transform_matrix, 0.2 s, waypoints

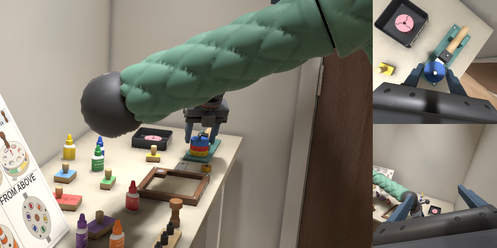R 656 -157 407, 65 76 -7, 72 -59 37, 110. L 746 9 57, 35 -21 -91, -52 -86 0, 58. Base. Camera -376 1158 580, 69 -67 -29, -68 -73 7
right matrix: -0.234 0.722 0.651 0.656 0.289 -0.588 0.756 -0.157 0.928 0.365 -0.071 0.407; gripper: 0.110
left matrix: 0.784 -0.515 0.347 0.746 -0.472 -0.857 -0.207 0.009 0.404 -0.002 -0.915 0.057; gripper: 0.058
base: 0.000 0.000 0.000

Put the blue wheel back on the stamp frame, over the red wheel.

right matrix: -0.235 0.722 0.651 0.656 0.289 -0.587 0.756 -0.156 0.928 0.366 -0.071 0.408
left matrix: 0.786 -0.510 0.350 0.746 -0.466 -0.860 -0.206 0.009 0.406 -0.001 -0.914 0.058; gripper: 0.059
